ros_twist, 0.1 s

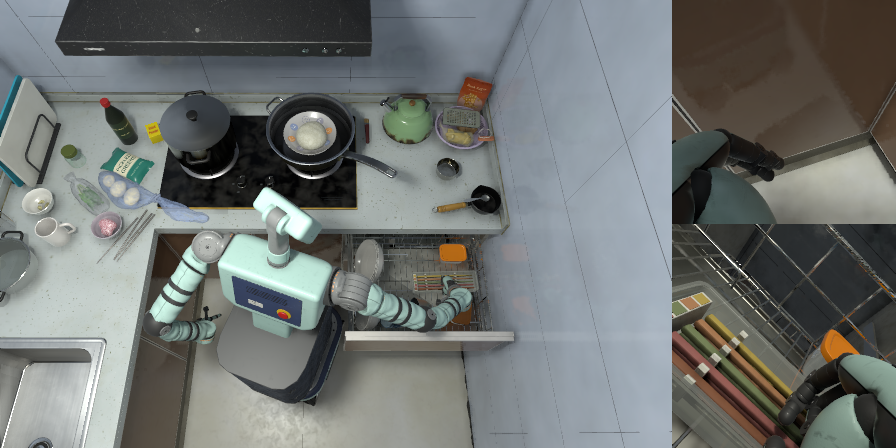R 401 -563 510, 2 7 -100, 93 36 4, 5, tips 15 27 90, 16 51 92, 5 37 57. L -60 329 484, 62 -10 -78, 41 -80 43, 81, tips 13 10 103, 18 -89 104, 3 -89 105. Base. Camera -303 -323 2390, 40 14 -91, 34 -94 0

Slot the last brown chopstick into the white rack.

right_twist: {linear: {x: -0.002, y: 0.000, z: 0.025}, angular: {x: 0.00, y: 0.00, z: 0.00}}
right_gripper: {position: 0.006}
right_thumb: {thumb_x: 0.000, thumb_y: 0.000, thumb_z: 0.000}
right_index: {index_x: 0.000, index_y: 0.000, index_z: 0.000}
right_middle: {middle_x: 0.000, middle_y: 0.000, middle_z: 0.000}
left_twist: {linear: {x: 0.000, y: 0.000, z: 0.000}, angular: {x: 0.00, y: 0.00, z: 0.00}}
left_gripper: {position: 0.081}
left_thumb: {thumb_x: 0.000, thumb_y: 0.000, thumb_z: 0.000}
left_index: {index_x: 0.000, index_y: 0.000, index_z: 0.000}
left_middle: {middle_x: 0.000, middle_y: 0.000, middle_z: 0.000}
cmd_vel: {linear: {x: 0.000, y: 0.000}, angular: {z: 0.00}}
